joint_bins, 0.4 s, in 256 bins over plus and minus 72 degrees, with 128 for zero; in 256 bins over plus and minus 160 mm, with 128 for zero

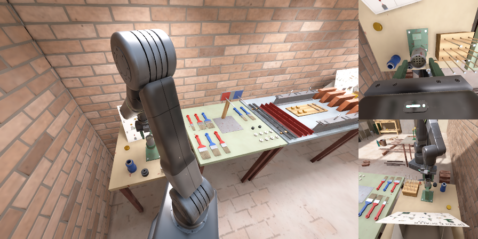R joints -53 30 100 0 50 27, 359 292 205, -1 0 -100, 43 -90 0, 56. Torso joints 487. Base. Camera -87 17 768, 74 14 -66, 19 -98 0

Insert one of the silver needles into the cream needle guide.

132 120 131 128 133 125 42 128 128 128 128
